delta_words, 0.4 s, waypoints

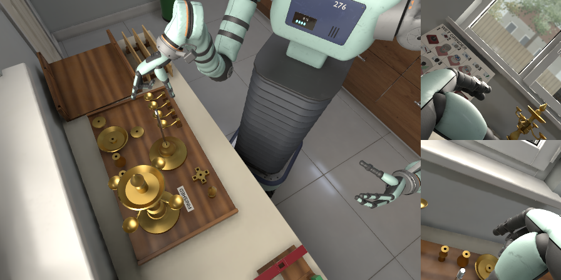R -139 504 414, -1 93 -36, -99 -6 -13, 60, tips 12 -10 103, 13 89 104, 5 36 65. L 396 580 215, -92 -9 37, 37 9 93, 81, tips 13 10 103, 18 -89 104, 3 -89 105. Camera 829, 2 87 49, 100 -2 0

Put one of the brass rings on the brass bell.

R left 19 up 8 away 17 tipaway 0 close 14t500509500i499490498m500501497 L right 0 tipaway 0
